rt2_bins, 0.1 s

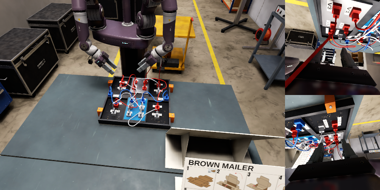R 344 69 161, -12 68 -73, -97 -24 -5, 57. L 295 236 188, 22 -68 -70, 96 26 5, 57. Base. Camera 1169 572 837, -68 -25 -69, -35 94 0

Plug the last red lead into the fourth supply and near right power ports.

0 131 124 138 128 128 126 101 124 131 145 117 125 126 101 128 128 128
